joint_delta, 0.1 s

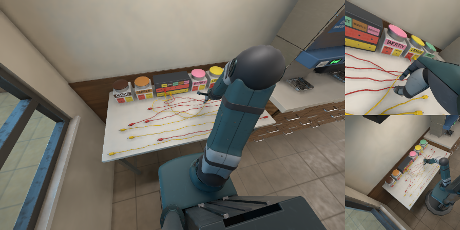R joints 26 20 127 -6 14, 518 -198 105, 11 11 -99, 79 -61 2, 11, tips 15 28 124, 15 65 125, 7 44 74. Torso joints 612. Base. Head -12 55. Camera 11 158 733, 56 -12 -82, -21 -98 0

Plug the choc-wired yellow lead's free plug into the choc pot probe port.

R544492519469313501t500500500i499501500m500500500 B500500500 E501500
